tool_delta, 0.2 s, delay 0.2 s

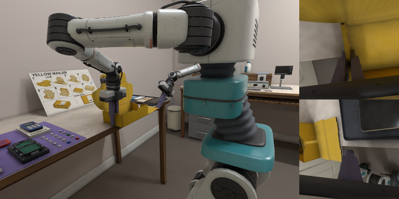R 47 298 1012, -47 74 -49, 60 67 44, 0. L -187 279 719, -8 100 5, 56 0 83, 9. Base. Camera 300, -1 23 97, 100 4 0

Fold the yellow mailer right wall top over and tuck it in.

R494478516500500500500 L501499507500499500491 B500500500
